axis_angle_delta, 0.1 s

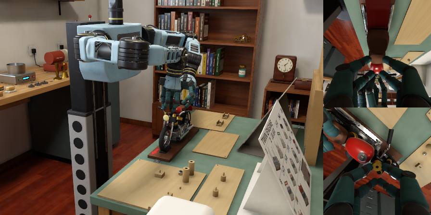R 324 -74 982, -11 -8 -99, 61 -79 0, 15, tips 18 -15 131, 19 16 131, -19 7 128, -19 -5 128. L 338 46 972, 1 -62 -79, 100 0 1, 22, tips 18 19 130, 19 -20 130, -19 -13 128, -19 13 128. Base. Camera 803 -1242 1370, -38 88 -29, 91 40 2

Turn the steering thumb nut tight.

right position: 0.6 -0.5 0.0; rotation: 0.01 0.02 1.00 22.5; gripper: 1.9; thumb: 0.0 -0.3 0.0; index: 0.0 0.3 0.0; middle: 0.0 0.3 0.0; ring: 0.0 -0.3 0.0
left position: 0.0 0.0 -0.6; rotation: -0.51 0.86 0.09 0.2; gripper: 0.7; thumb: 0.0 -0.4 -0.1; index: -0.2 0.6 0.0; middle: 0.0 0.0 0.0; ring: 0.0 0.0 0.0
base: 0.0 0.0 0.0
